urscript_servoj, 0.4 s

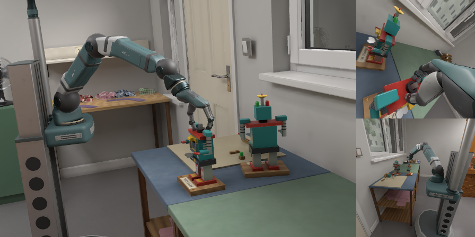R joints 47 41 70 30 1, 557 -516 210, 3 -2 -100, 67 -74 3, 40, tips 15 19 124, 23 74 125, 6 74 126. Torso joints 555. Base. Camera 294 -1864 557, 13 97 -22, 98 -16 -8
servoj([0.8259, 0.7236, 1.2176, 0.5236, 0.0098])
rq_move(148)
set_thumb([0.015, 0.019, 0.124])
set_index([0.023, 0.074, 0.125])
set_middle([0.006, 0.074, 0.126])
set_torso([0.555])
set_base([0.000, 0.000, 0.0000])

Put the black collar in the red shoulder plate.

servoj([0.8259, 0.7022, 1.1781, 0.5836, 0.0096])
rq_move(146)
set_thumb([0.015, 0.018, 0.124])
set_base([0.000, 0.000, 0.0001])
